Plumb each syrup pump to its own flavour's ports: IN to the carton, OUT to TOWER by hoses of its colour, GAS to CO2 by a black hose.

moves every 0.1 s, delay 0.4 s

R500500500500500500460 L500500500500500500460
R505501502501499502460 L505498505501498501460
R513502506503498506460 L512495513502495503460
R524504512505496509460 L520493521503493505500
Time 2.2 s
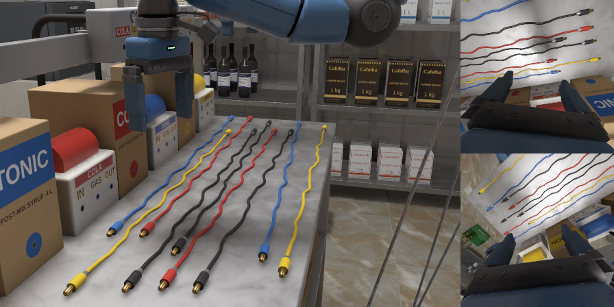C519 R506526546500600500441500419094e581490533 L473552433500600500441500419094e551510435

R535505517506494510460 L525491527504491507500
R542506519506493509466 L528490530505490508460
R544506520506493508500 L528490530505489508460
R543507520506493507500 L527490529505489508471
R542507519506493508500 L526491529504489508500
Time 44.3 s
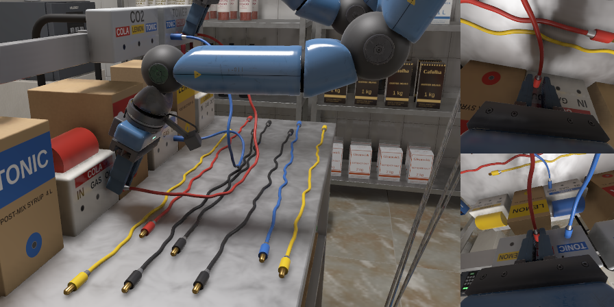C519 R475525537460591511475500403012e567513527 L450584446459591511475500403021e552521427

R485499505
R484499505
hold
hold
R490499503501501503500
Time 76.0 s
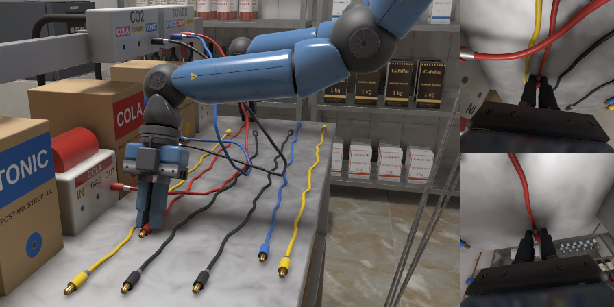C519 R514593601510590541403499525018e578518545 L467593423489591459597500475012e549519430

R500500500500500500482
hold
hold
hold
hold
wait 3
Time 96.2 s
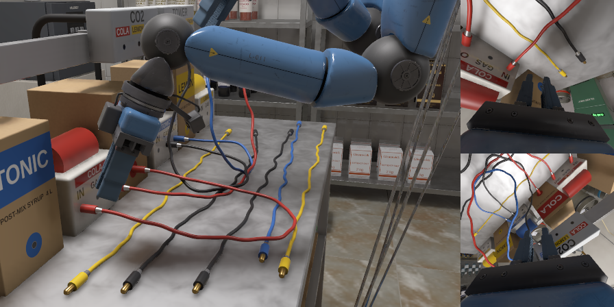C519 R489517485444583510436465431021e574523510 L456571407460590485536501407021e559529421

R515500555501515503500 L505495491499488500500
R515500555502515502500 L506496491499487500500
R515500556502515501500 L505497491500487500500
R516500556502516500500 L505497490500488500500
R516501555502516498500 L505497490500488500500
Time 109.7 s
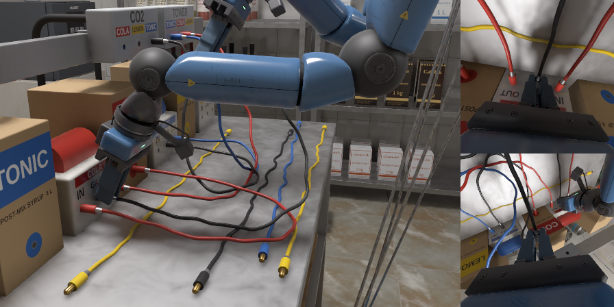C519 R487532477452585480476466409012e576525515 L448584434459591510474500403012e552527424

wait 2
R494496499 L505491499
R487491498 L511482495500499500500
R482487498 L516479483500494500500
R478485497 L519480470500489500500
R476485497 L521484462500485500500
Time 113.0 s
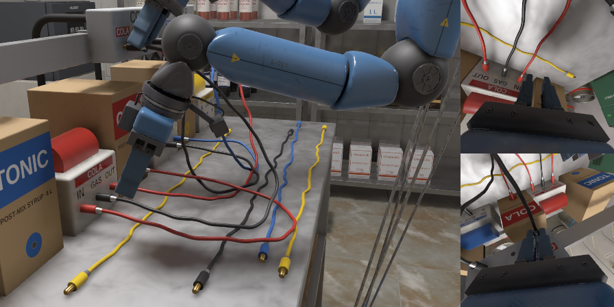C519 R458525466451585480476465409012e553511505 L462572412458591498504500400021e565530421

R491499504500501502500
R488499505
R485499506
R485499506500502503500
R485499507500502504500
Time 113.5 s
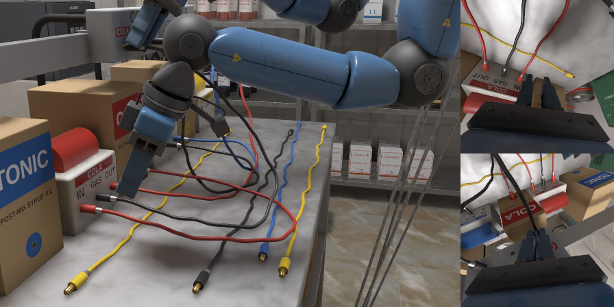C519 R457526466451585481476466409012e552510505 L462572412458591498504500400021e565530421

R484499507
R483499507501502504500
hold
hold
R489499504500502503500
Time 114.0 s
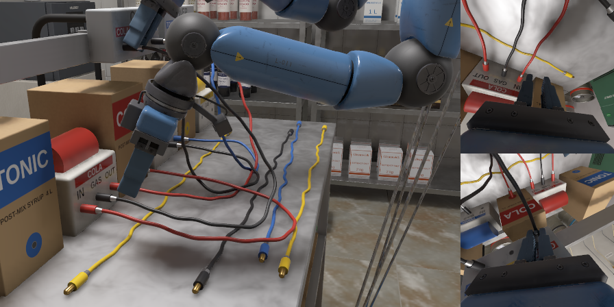C519 R456526466451585480476466409012e551509505 L463571412457590498504500400021e565530421

R495500502500501502500
R499500501500501501500
R501500500500500500500
hold
hold
hold
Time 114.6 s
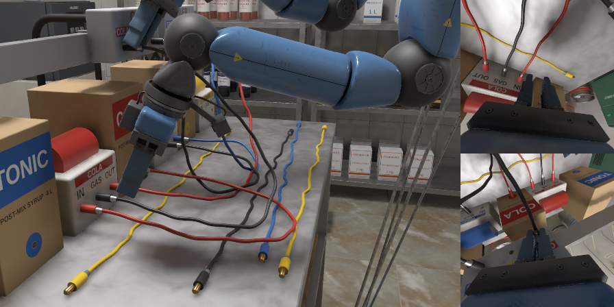C519 R456526466451585481476466409012e552510505 L462572412458591498504500400021e565530421

R500500500500501500500
R500500500
hold
R500500500500500500510
R500500500500500500509
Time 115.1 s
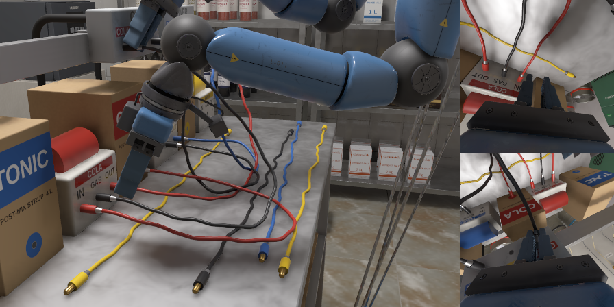C519 R456526466451585481476466409012e552510505 L462572412458591498504500400021e565530421

hold
hold
hold
hold
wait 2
R506491502 L500499497500497500500
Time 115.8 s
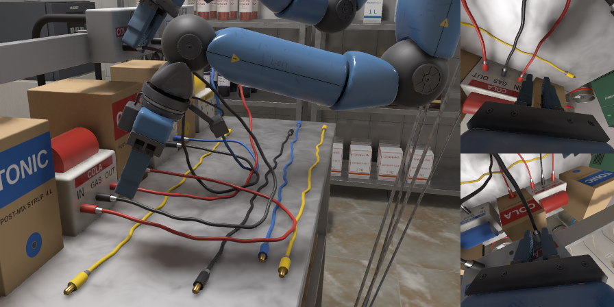C519 R456526466451585481476466409021e552510505 L462572412458591498504500400021e565530421

R513484505500501500500 L499498495500494500500
R522484513501506499500 L499497493500491500500
R529487523503512499500 L499497491500489500500
R532492528504515499500 L500496491500489500500
R531496530503517499500 L500496491500489500500
R529498530502518500500 L499497491499488500500
R528499529501517502500 L499497491500488500500
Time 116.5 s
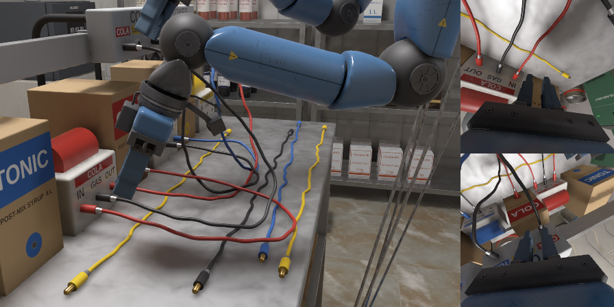C519 R465519472450586487467468411021e556513506 L461571409458591493517500401021e564530421

R527498530500517505500 L499497491500489500500
R526498530500517506500 L499496490500488500500
R526498532499517506500 L499496491500488500500
R525498535499517507500 L499496491500489500500
R523498540499517506500 L499497491500489500500
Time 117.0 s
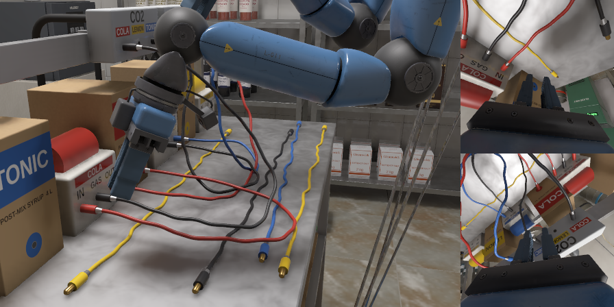C519 R481517489446584506442468425021e568521510 L461569404461591484538500408021e562529421

R522498545499517504500 L500497491500488500500
R520499548500517501500 L499497491500488500500
R518500551501516499500 L499497491499489500500
R516500552502515500500 L499497491499489500500
R516500553502515500500 L499497492500488500500
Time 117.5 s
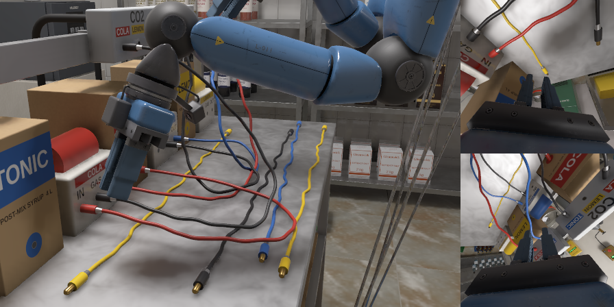C519 R495516510441578522425459448021e581527517 L460568399466591476558500419021e559529421

R515502553501516499500 L499497491500488500500
R515506552501516497500 L500498491500489500500
R512515548501516496500 L499498491500489500500
R509526541500516496500 L498499492500488500500
R504538529498515494500 L498499492500488500500
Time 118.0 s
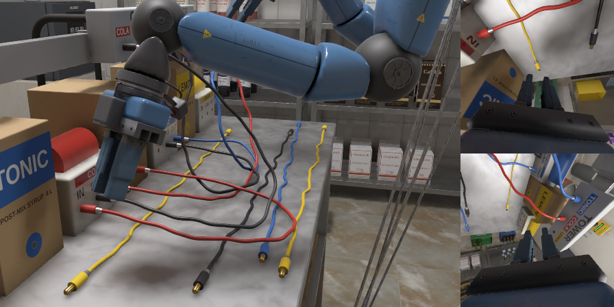C519 R504517539451578539413460472021e586529524 L460566394472591468575500434021e554528420

R501547518496514491500 L498499492500489500500
R498551510496512490500 L498501492500489500500
R497551506495511489500 L497502491500488500500
R496550504495510488500 L495504492500488500500
R496549504495509488500 L494507494500489500500
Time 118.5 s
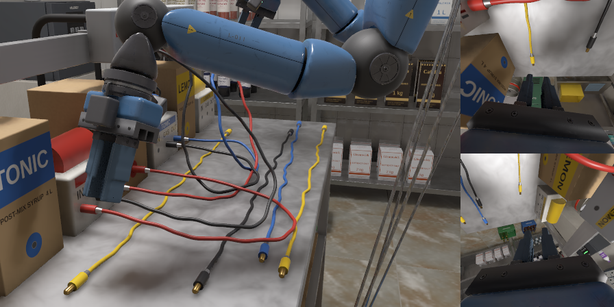C519 R508533558474583548405470500021e589529528 L459566389480591463588500452021e549526419

R494546503495507488500 L491513496500491500500
R492543503496505489500 L489519498500494500500
R490541504498503493500 L488522501
R488538504 L487521503
R490529502 L491517503
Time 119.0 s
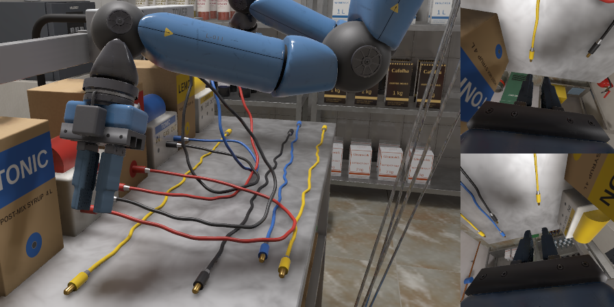C519 R505561561502590543402493519021e581528529 L456570385488591459596500472021e542523418

R493518501 L494510503
R497508501 L498505502
hold
hold
hold
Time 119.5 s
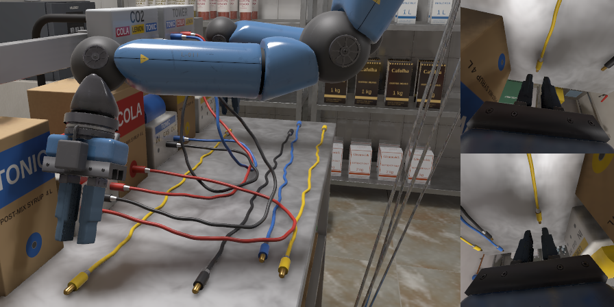C519 R500580563509591542402500522021e574525530 L450580386489591459597500474021e536520418

hold
hold
hold
R498514501499502500500 L501513497500502500500
R496526501499504500500 L502526495500504500500
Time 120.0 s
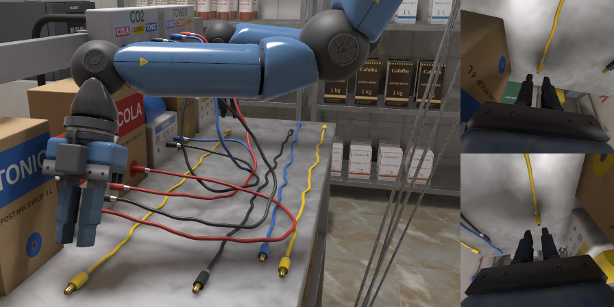C519 R499580563509591542402500522021e574525530 L450580386489591459597500474021e536520418

R496524501 L502525497
R498518500 L500518499
R500513500 L500512499
R501508500500500500500 L501508500
R501504500 L501504500
hold
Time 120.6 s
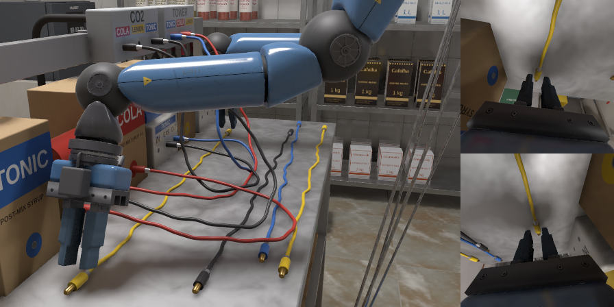C519 R498589563511591540403500526021e570524531 L451589385488591459596500471021e535520418

hold
hold
R500499500500500500479 L501500500500500500479
hold
hold
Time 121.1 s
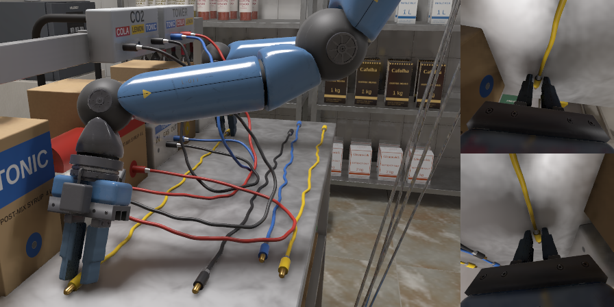C519 R498593563511591540403500526021e570524531 L451592385488591459596500471021e535520418

hold
hold
hold
hold
hold
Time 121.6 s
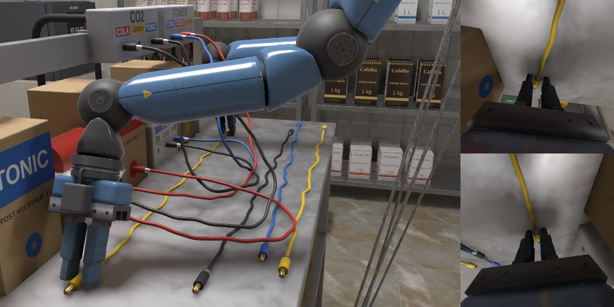C519 R498592563511591540403500526013e570524531 L451593385488591459596500471013e535520418

R511492497 L511492497500500499500
R524483493500499500500 L525483494499501498500
R536479489500496500500 L539479490498503494500
R545478487501495500500 L549478488497504491500
R549480487501495500500 L553479487496505490500
R550482486500495499500 L553481486496504490500
R549483486500495499500 L552482486496503491500
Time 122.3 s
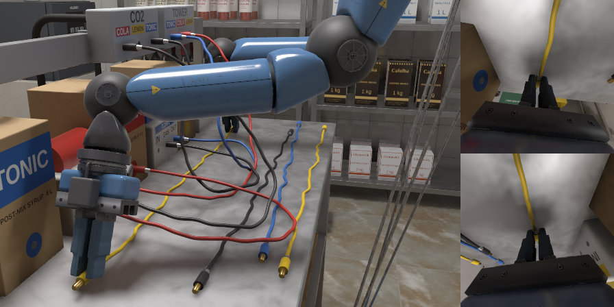C519 R505588561510591540403500524012e581528529 L458588383489591459595497469012e545524418

R549484487500496499500 L552483485496504491500
R550484487500496499500 L553482485496504491500
R551483486501496499500 L553481485496504492500
R550481485501495500500 L552479489496505493500
R544479484500493500500 L548476495497507494500
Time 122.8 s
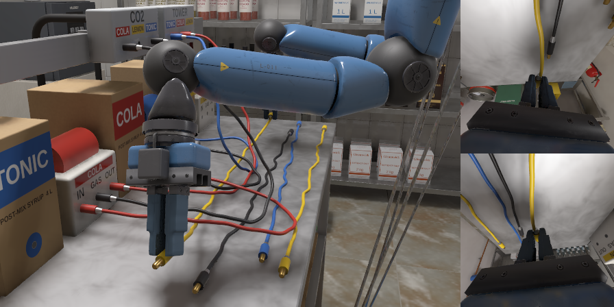C519 R532577553506591541401500514012e611531527 L487577376501589454590479462012e566530420

R522477483500491502500 L533472510500512496500
R498476483501489503500 L516469525503515498500
R480478486501489504500 L501472537505516502500
R469482489501491504500 L492477545506516505500
R464486492501491503500 L492483550505515507500
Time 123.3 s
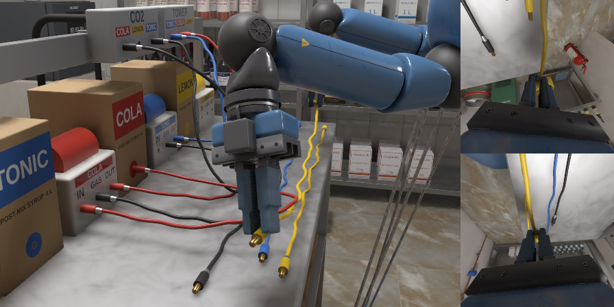C519 R557566545500591542400499503012e635526532 L514565372506586449582467453012e587531425

R464488494501489501500 L496488553504514508500
R468492499500489498500 L500492555505513507500
R472496504500489496500 L503496557506512505500
R476500509500489495500 L504498558506511504500
R478504513500488496500 L503499559506511504500
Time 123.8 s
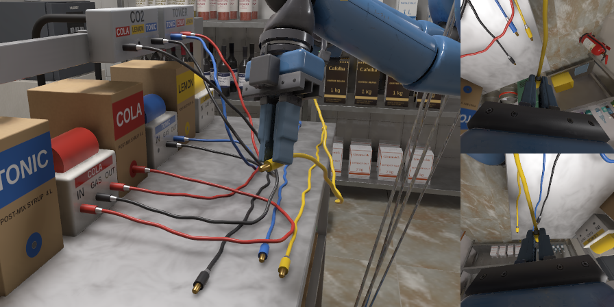C519 R543556539486589543402493483012e623529532 L514552395485589457567477429012e598529423

R480507516500488498500 L504499559506511503500
R482510519500488499500 L505498559506511502500
R484512521500487500500 L505498559507511502500
R486513523500487500500 L505499559507511502500
R488512523500488500500 L505499560507512502500
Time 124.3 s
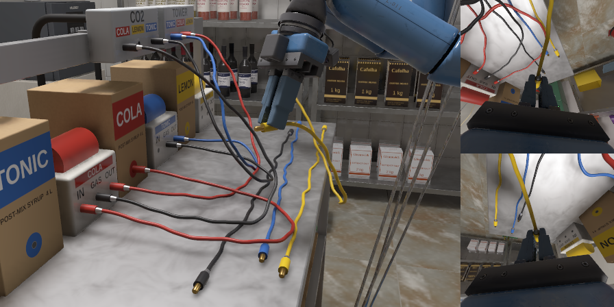C519 R528556543484590539408500462012e612531528 L515549426468590470551490415012e600528411

R490510523500488501500 L505498560507512501500
R494509522500487501500 L505498560507511501500
R497507521500487500500 L506498560507511501500
R500503519500488500500 L507498559505511498500
R502501519500488500500 L507498559502511496500
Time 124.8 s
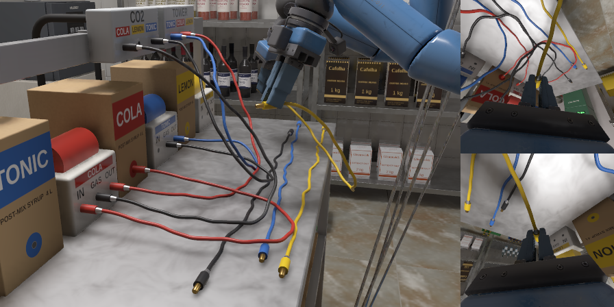C519 R520563555475591534419500441012e611531526 L518548458460591488532501405012e588530412

R505500518501487500500 L506499558500511495500
R508498518501487500500 L504502557500512494500
R511495517500487500500 L497509555502512495500
R513494516500488500500 L488517550506512497500
R514494515500488500500 L479525541511512500500
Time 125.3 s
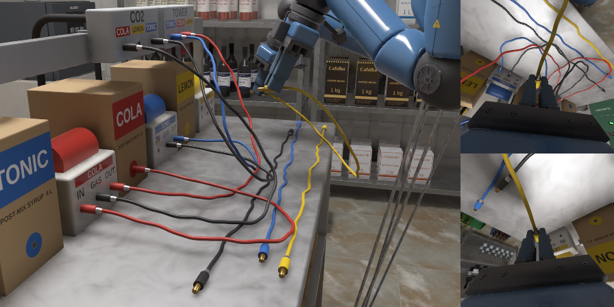C519 R519565566467591527436500423012e612531525 L521547490461592502512508401012e576531429

R513494515500487500500 L472531531514511503500
R509495516501487500500 L467533523515510504500
R505498517501488499500 L465534519514508505500
R495505517500491499500 L464533516510506503500
R483510515500494500500 L464530514506505501500
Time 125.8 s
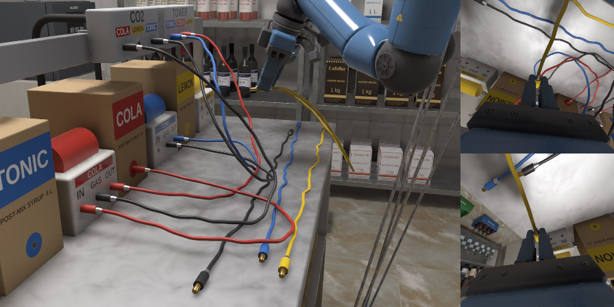C519 R526563576461590518457499410012e612531522 L515556517468593520490517402012e570529439

R477513512500497500500 L463527513
R476514508 L464523510501501500500
R482511505 L471517506
R489506502 L481511503
R495502500 L492504501
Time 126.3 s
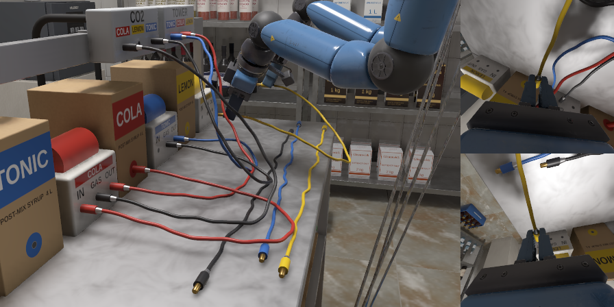C519 R523565584459591511474500403012e605531528 L495574526467586540477534409012e563528442

hold
R501499500 L500500500
hold
hold
hold
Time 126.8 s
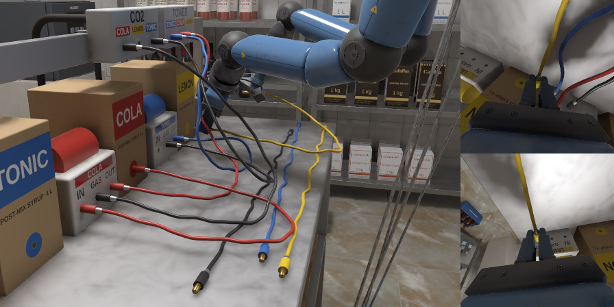C519 R515569586459590511474500403012e601531531 L484581529468585541476534409012e557525446

L499502510500501500500
L498504521
L497505526500502501500
L497505524
L495504517
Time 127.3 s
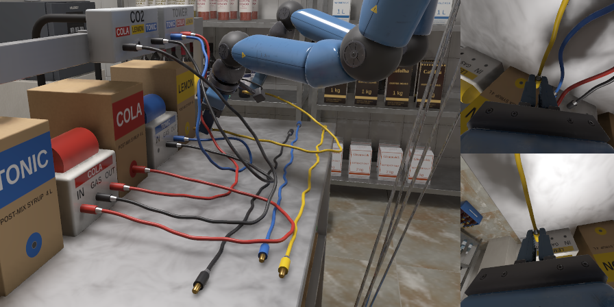C519 R515569586459590511474500403012e601531531 L484581530468586540476534409012e556525448

L492504509
L490504504
L489502503
L489500503501500500500
L489499504501500501500
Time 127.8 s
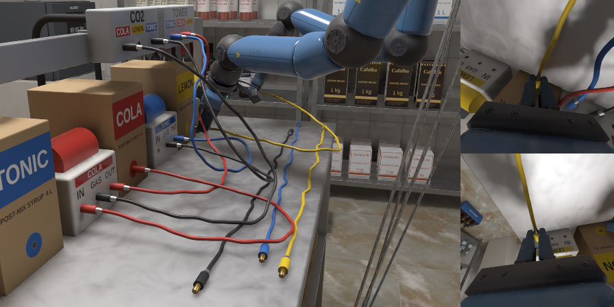C519 R515569587459590511474500403012e601531531 L482584541468585541474534410012e550520457

L490499503
hold
L493498503
hold
L492498503
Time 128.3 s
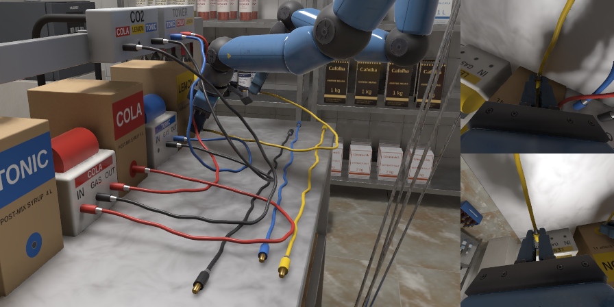C519 R516569586459590511474500403012e601531531 L477584542468585542473534410012e547517459

L489498504501499503500
L484497505502499503500
L481496507502499503500
L478495507502499504500
L478495508502498505500
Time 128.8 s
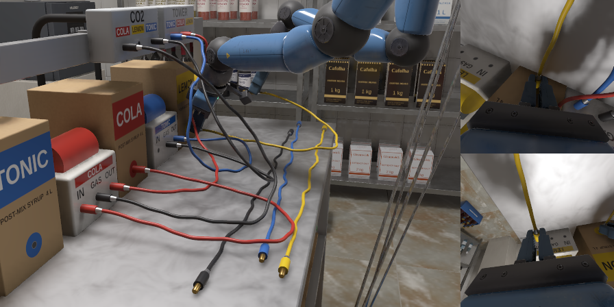C519 R516569586459590511474500403012e601531531 L477584543468585542473534410012e547517460

L480495507
L480494507503499505500
hold
hold
L487496504502500504500
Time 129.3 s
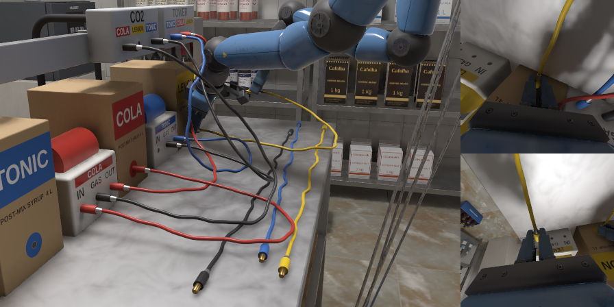C519 R516569586459590511474500403012e601531531 L475585543468586541474534410012e544515461

L494498502501500503500
L498500501501500502500
L501500500500500501500
hold
L499500500
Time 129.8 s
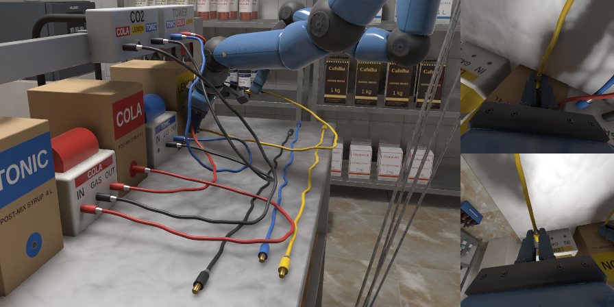C519 R516569586459590511474500403012e601531531 L475585543469585541474534410012e545516461

hold
hold
hold
hold
L500500500500500500510
